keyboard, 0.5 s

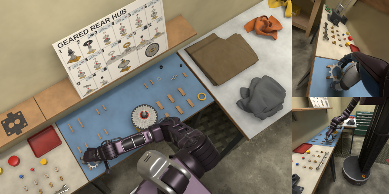R -250 1419 297, -2 100 0, -100 -2 4, 48, tips 13 8 105, 20 69 105, 5 69 105, -9 34 51, -18 34 46. Base. Camera 2256, -1 92 40, 100 1 0

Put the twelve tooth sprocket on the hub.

> d65 r70 w56 x15
